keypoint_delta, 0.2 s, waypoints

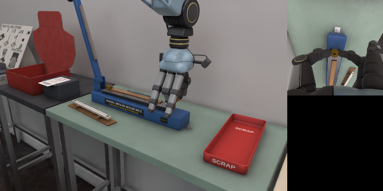R 107 293 742, -1 100 0, -57 0 -82, 19, tips 0 -23 158, 30 108 171, 0 19 160, -30 103 173. Base. Camera 382, 0 35 94, 100 0 0

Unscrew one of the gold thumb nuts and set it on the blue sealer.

R502527499494501485510501511t500506498i500500500m500490496r500498501 B500500500
